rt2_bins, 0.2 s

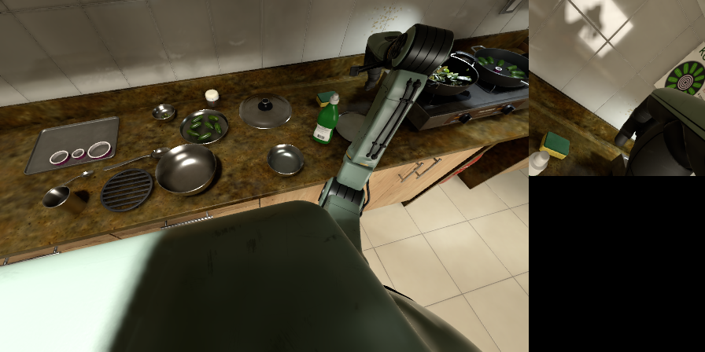R 485 557 1168, 26 31 -91, 28 88 38, 33, tips 19 20 149, 20 92 150, 8 52 89, -13 49 80. Base. Head 76 58. Camera 47 66 1526, 13 52 -85, 97 -24 0

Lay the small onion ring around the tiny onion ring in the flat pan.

0 128 128 128 128 128 128 182 128 128 128 128 128 128 128 128 128 128 128 128 84 128 127 128 128
